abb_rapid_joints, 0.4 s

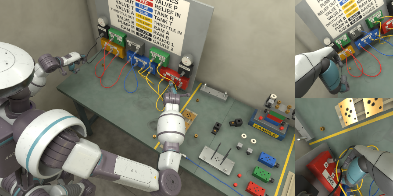R joints 48 49 -36 99 59 -47 172, 813 -261 910, 81 58 -9, -5 -9 -99, 18, tips 21 31 153, 23 83 155, 9 54 92. L joints 17 34 -1 139 16 -74 26, 579 278 974, 34 -1 -94, -94 0 -34, 18, tips 24 -31 133, 25 -85 135, 9 -54 93. Torso joints 499. Base. Camera -68 -651 2067, 50 32 -80, 56 -83 2
T_ROB_R: MoveAbsJ [48.2,49.0,-35.7,99.4,58.5,-47.4,172.0], vmax, fine, tool0;
T_ROB_R: g_MoveTo 17.5;
T_ROB_R: Set_thumb [21.4,30.9,153.3];
T_ROB_R: Set_index [22.7,83.5,154.8];
T_ROB_R: Set_middle [8.9,54.2,92.1];
T_ROB_L: MoveAbsJ [16.7,33.5,-0.5,138.9,16.3,-74.4,26.0], vmax, fine, tool0;
T_ROB_L: g_MoveTo 18.3;
T_ROB_L: Set_thumb [23.7,-31.1,133.1];
T_ROB_L: Set_index [25.3,-85.2,135.1];
T_ROB_L: Set_middle [8.7,-54.3,92.7];
Set_torso [499.4];
Set_base [0.0,0.0,0.0];

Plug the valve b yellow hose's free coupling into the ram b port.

T_ROB_R: MoveAbsJ [35.7,32.7,-14.0,105.0,38.8,-60.1,173.0], vmax, fine, tool0;
T_ROB_R: g_MoveTo 15.6;
T_ROB_R: Set_thumb [21.4,31.9,153.3];
T_ROB_R: Set_index [22.7,82.5,154.8];
T_ROB_R: Set_middle [8.9,54.2,93.1];
T_ROB_L: MoveAbsJ [16.6,33.5,-0.4,138.9,16.3,-74.3,26.0], vmax, fine, tool0;
T_ROB_L: g_MoveTo 18.6;
T_ROB_L: Set_thumb [23.7,-30.6,132.7];
T_ROB_L: Set_index [25.0,-85.6,135.2];
T_ROB_L: Set_middle [8.7,-54.4,92.8];
Set_base [0.0,0.1,0.0];
